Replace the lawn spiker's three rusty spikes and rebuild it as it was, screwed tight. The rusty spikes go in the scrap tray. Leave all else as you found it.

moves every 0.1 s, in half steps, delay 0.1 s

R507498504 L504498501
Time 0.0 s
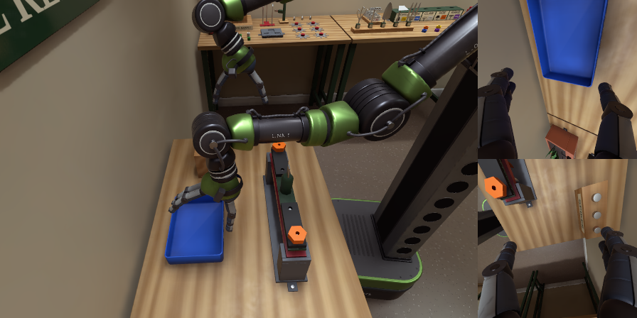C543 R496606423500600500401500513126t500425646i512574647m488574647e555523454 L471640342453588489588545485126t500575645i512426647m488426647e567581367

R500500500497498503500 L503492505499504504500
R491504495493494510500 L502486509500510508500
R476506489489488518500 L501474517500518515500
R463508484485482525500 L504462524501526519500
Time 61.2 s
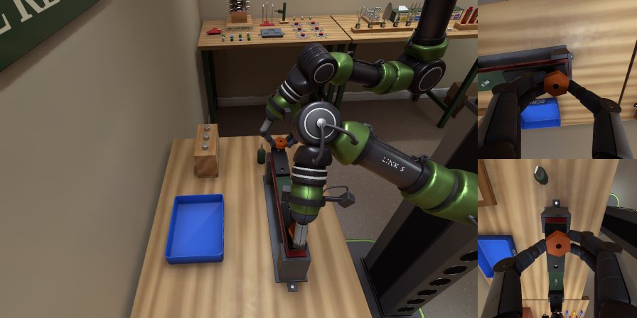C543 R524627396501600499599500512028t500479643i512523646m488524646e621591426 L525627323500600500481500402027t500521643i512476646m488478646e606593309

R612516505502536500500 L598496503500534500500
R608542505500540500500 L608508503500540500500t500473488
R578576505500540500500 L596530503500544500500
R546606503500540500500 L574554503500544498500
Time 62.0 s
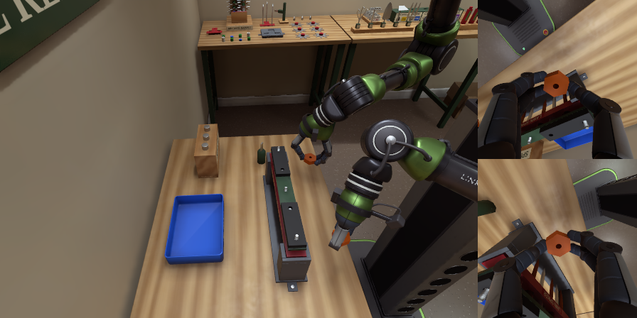C543 R548648397500600500595500468028t500479643i512523646m488524646e634585441 L549638324500600500437500422027t500521643i512476646m488478646e633587292

R502586500500522500500 L504616500500542500500
R502562500500514500500 L502604500502538502500
R502544500500508500500 L502582500502528502500
R500532500t500527488i500473489m500474490 L502560500502518502500
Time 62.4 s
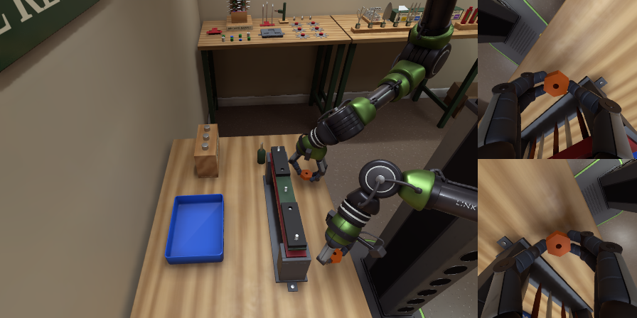C543 R548663397501600500589500455028t500479643i512523646m488524646e630587439 L550656324501600499421500438027t500521643i512476646m488478646e636586291

R500520500 L500542500500510500500
L500532500
L500520500
R502500500
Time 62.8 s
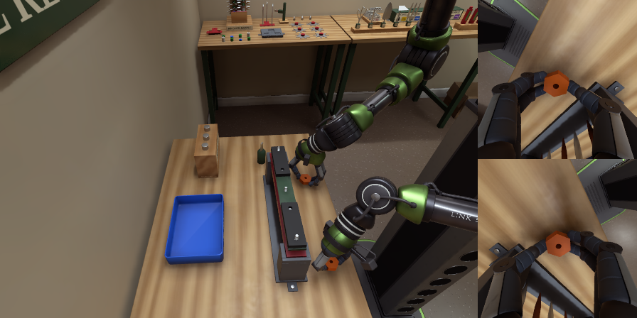C543 R548668397500600500588500453028t500479643i512523646m488524646e629587438 L550667324500600500415500448027t500521643i512476646m488478646e636586292

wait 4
R500502500
hold
Lt500474489i500526490
hold
hold
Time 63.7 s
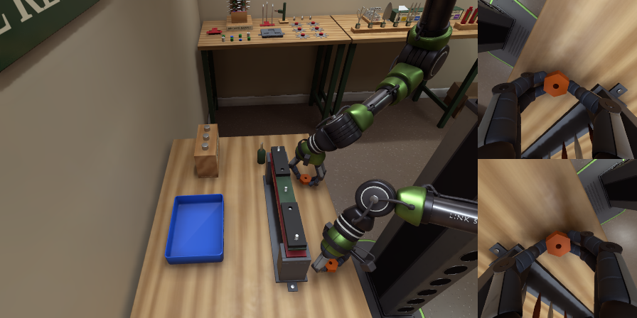C543 R548668397500600500588500453028t500478643i512523646m488524646e629587438 L550669324500600500415500448027t500521643i512476646m488478646e635586292

R500502500500502502500t500514495i500486496m500487496 L500500500500498500500t500486495i500513496m500513496
Rt500499500i500499500m500499500 Lt500499500i500499500m500500501
Rt500499500i500501500m500501500 Lt500501500i500498500m500498500
R500498500500500500500t500498500i500503500m500503500 L500496500500502500500t500502500i500497500m500497500
